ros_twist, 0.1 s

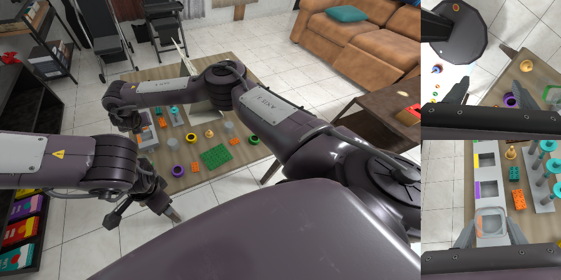R 652 26 121, 56 -6 -83, -10 -99 0, 53. L 295 47 149, 0 0 -100, 92 39 0, 78. Base. Head -28 55. Camera 120 -34 652, 50 -27 -82, -47 -88 0

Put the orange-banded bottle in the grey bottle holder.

right_twist: {linear: {x: 0.006, y: -0.002, z: -0.061}, angular: {x: 0.00, y: 0.00, z: 0.00}}
right_gripper: {position: 0.048}
left_twist: {linear: {x: 0.000, y: 0.000, z: 0.000}, angular: {x: 0.00, y: 0.00, z: 0.00}}
left_gripper: {position: 0.078}
cmd_vel: {linear: {x: 0.000, y: 0.000}, angular: {z: 0.00}}
head: {pan: 0.00, tilt: 0.00}
